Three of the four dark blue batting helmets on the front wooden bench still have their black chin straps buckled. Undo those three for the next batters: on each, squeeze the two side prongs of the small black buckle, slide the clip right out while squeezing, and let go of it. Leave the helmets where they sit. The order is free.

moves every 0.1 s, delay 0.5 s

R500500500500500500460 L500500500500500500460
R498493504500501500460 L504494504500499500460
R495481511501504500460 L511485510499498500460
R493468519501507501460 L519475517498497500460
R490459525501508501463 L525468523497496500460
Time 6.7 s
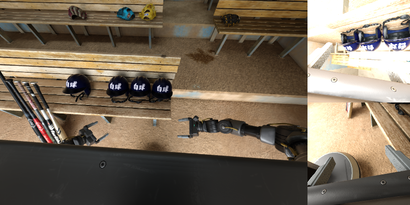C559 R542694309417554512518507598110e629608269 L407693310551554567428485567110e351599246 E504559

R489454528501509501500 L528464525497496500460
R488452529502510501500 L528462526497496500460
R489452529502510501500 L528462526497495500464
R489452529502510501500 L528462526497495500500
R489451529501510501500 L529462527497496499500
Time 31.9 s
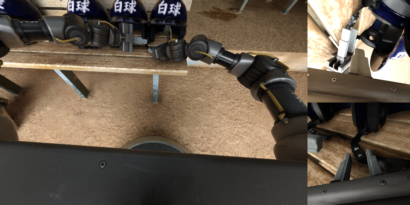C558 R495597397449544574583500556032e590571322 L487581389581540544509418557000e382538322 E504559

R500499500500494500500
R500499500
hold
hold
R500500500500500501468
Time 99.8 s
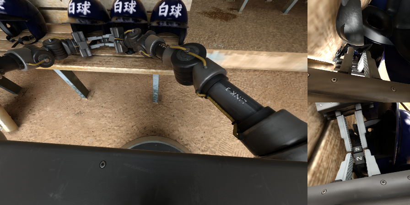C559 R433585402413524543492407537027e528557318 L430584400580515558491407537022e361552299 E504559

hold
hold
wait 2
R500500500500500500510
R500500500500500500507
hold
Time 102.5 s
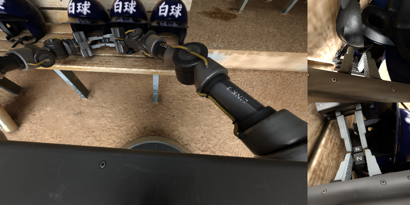C559 R434585402413524543492407537029e529557318 L431584401580515559491407537022e361552300 E504559

R501500499
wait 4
R500499500500500500471
hold
hold
R500500499
hold
hold
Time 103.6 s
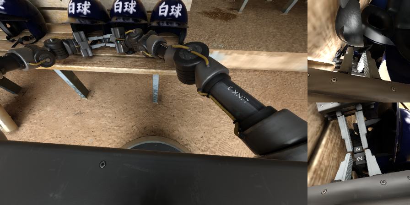C559 R434585402413524543492407537029e530557319 L431584401580515559491407537022e361552300 E504559

hold
hold
hold
hold
hold
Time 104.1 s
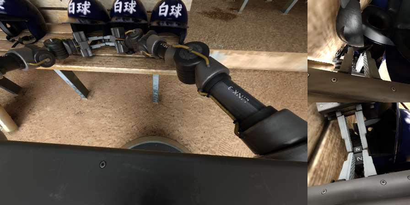C559 R434585402413524543492407536018e530557319 L431585401580515558491408537022e361552300 E504559

hold
R501500500 L498498499
R502500500 L494498498
R503501501 L492498498
R505501503 L490499498
L489499498501499500500
R508501505 L488499499
L489499499
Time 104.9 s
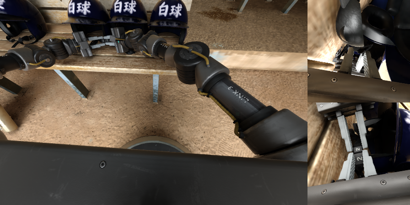C559 R434585401413524542492407536018e530557319 L431584400580515558491408537022e361552299 E504559

hold
hold
R508501506 L495499501
R507501505 L499499502
R506501505 L499499501
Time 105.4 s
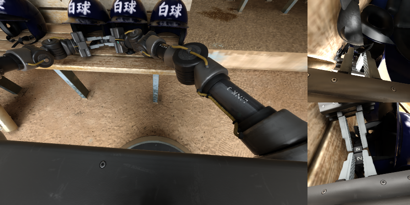C559 R433584400412523541492407536018e529557318 L429584400581515557491407537022e360552299 E504559

R504501503
hold
hold
hold
R503501503 L500499501
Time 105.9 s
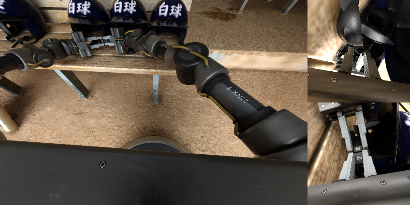C559 R433585401412524542492407536018e530557319 L430584400580515558491407537022e361552299 E504559

R502501502 L504499502
hold
R500500500
hold
hold
R500500500 L498498499
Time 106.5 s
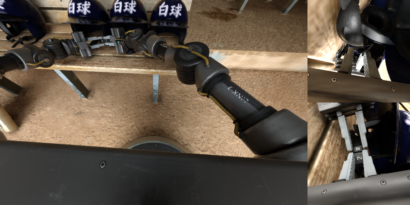C559 R434585401413524542492407536018e530557319 L430585401580515558491407537022e361552300 E504559

R501500500 L495498498
R503501501 L491498497
R505501502 L489499497
R507501504 L488499498
L487499498
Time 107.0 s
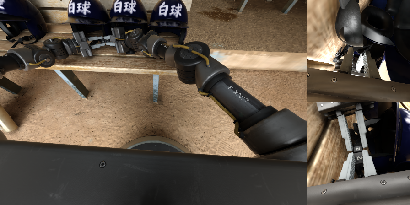C559 R434585402413524543492407536018e530557319 L431585401580516559491407537022e361552300 E504559

hold
R510502507
hold
hold
hold
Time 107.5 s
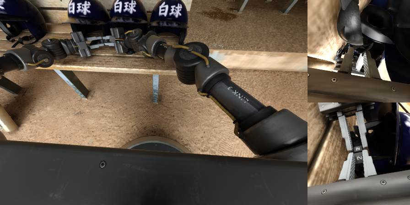C559 R433584400412523541492407536018e529557318 L429584399581515557491407537022e360552299 E504559

R507501506 L497499501
R506501506 L502499503e501496502
R505501504 L502499502
hold
hold
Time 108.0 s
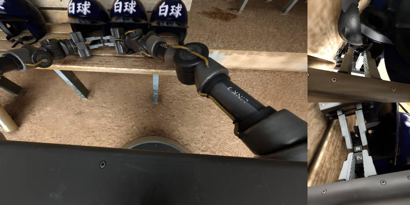C559 R433584400412523541493407536018e530557318 L428584399581515557491407537022e360552298 E504559

hold
R501500501 L503499501
R500501501 L506499502
L506499501
hold
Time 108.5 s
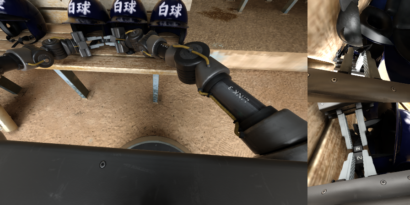C558 R430588404412524542492407536018e527560322 L426588402580515559491407537022e357554301 E504559

hold
R499500499 L500499498
R500500499 L496498497
R501500500 L493499497
R503500501 L492499498
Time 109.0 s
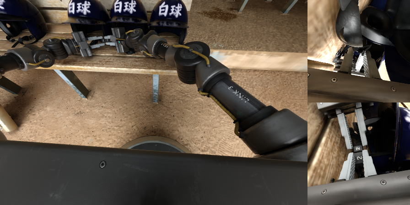C559 R431588404413524543492407536018e527560322 L427588403579516559491407536022e358554302 E504559

R505501503 L490499499
L490499499
R507501504 L490499499
hold
hold
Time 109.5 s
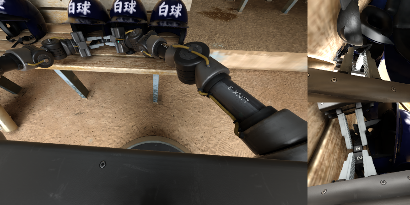C558 R430588403412524541492407536018e527560321 L426588402580515558491407536022e357554301 E504559

hold
R508501506500506498500
R508501506501508497500
R509501506500502499500
R509501506499494501500
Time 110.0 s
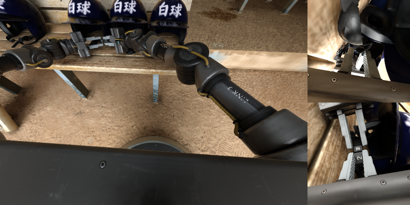C558 R429588403412523541492407536018e526560321 L425587402581515557491407537022e357554301 E504559

R509501505499492503500
R509501503500495502500
hold
hold
hold
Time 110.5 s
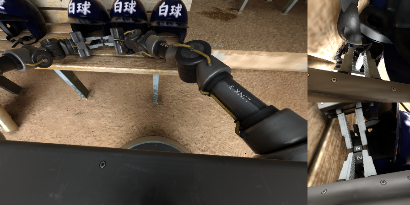C559 R433584401411523540492407537018e529558318 L429584400581515557491407537022e360551299 E504559

R506501506500505498500 L496499502
R505501506501509496500 L499499503
R504501504501510496500 L502499502
R503501502500508497500 L504499501
R502501501500504498500
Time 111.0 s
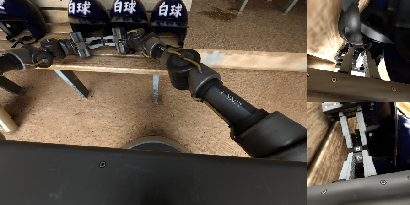C559 R433584400409521535492407536018e524561316 L429584399581515557491407537022e360551299 E504559

hold
hold
R500501500500500500511
hold
hold
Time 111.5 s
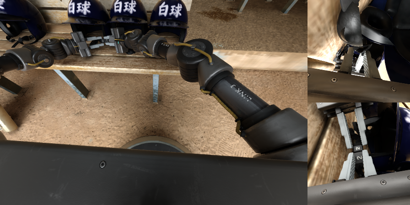C558 R431588404415525546493407537018e529559322 L426588403579515559491407537022e357554301 E504559

hold
hold
hold
R500499500
hold
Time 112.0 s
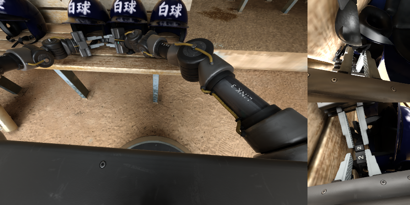C559 R431588404415525546493407537029e529558323 L426587403579515559491407536022e357554301 E504559

R500498500
hold
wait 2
R500500501500497501500 L502500500
R500500501500494502500
R500500500500495501500 L502499500
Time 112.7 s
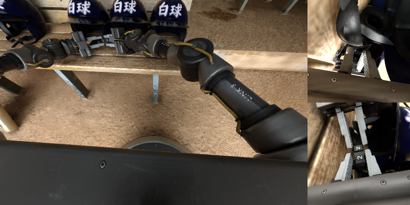C559 R431588404415525546493407536029e529558323 L426587402579515559491407536022e357554301 E504559

hold
hold
hold
hold
hold
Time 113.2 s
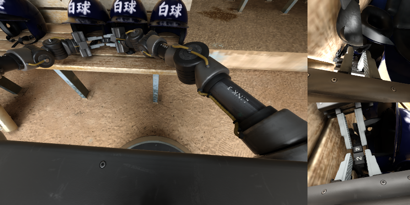C559 R431588404412524541492407536029e526561321 L426588402579515559491407536022e357554301 E504559

hold
hold
R500500500
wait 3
R501500500500500500471
hold
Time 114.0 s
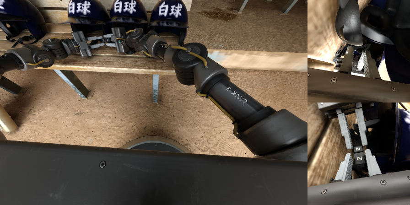C559 R431588404412524541492407536029e526561321 L427587403579515559491407536022e357554301 E504559

hold
hold
hold
hold
hold
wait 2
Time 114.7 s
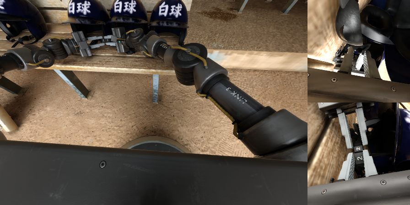C559 R431588404412524541492407536018e526561321 L427588402579515559491407536022e357554301 E504559

R500501499
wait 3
R501500500 L498498499
R502501501 L495498498
R503501502 L494498497
R505502504 L492498497
